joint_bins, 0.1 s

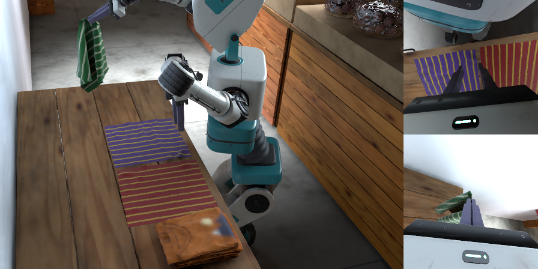R joints 132 39 -106 83 -101 71 -163, 668 -268 1195, 81 -11 -58, 22 -86 47, 2. L joints 138 37 -110 135 -50 71 -73, 244 114 942, -8 -4 -100, -38 93 0, 45. Torso joints 263. Base. Camera 99 1638 1864, 3 -85 -53, -100 -7 6

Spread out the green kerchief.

128 128 128 128 128 128 128 5 128 128 128 128 128 128 128 90 128 128 128 128
